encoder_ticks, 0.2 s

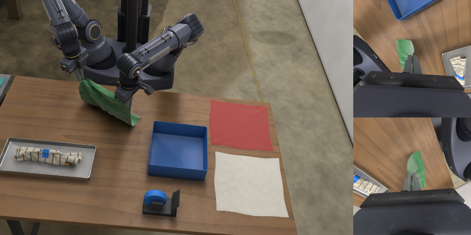R joints 33 15 53 106 -22 74 -31, 375 -168 192, -8 15 -99, -86 48 14, 3. L joints -8 45 31 68 -32 92 -79, 498 45 192, -16 0 -99, 85 -50 -14, 2. Torso joints 414. Base. Camera 1541 139 1248, -68 7 -73, -3 99 12
2424,2219,2656,3258,1794,2893,1691,3,1955,2564,2398,2822,1686,3095,1147,2,414,0,0,2048

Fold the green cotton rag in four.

2432,2273,2650,3231,1746,2888,1690,1,1938,2616,2387,2763,1670,3095,1137,0,414,0,0,2048
